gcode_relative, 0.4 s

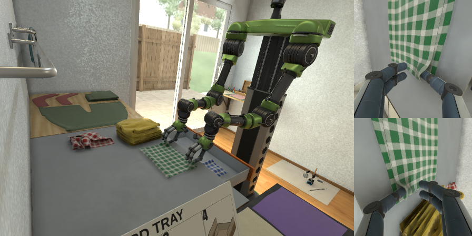R 656 -106 855, 71 1 -71, 71 1 71, 25, tips 0 -22 145, 12 20 147, -12 20 146. L 654 119 856, 71 1 -71, -71 -1 -71, 24, tips 0 21 145, 12 -20 146, -12 -20 147. Base. Camera 1229 682 1382, -58 -73 -36, -80 58 12

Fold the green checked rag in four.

T1 G91 G1 X-6.0 Y-0.5 Z2.1 A0.0 B0.0 C0.0 S24.5
T1 M100 (thumb) 0.0 3.3 -0.2
T1 M100 (index) 0.0 -2.2 -0.1
T1 M100 (middle) 0.0 -2.2 -0.1
T2 G91 G1 X-5.8 Y0.5 Z2.1 A0.0 B0.0 C0.0 S24.2
T2 M100 (thumb) 0.0 -1.8 -0.2
T2 M100 (index) 0.0 1.9 0.0
T2 M100 (middle) 0.0 2.0 -0.2
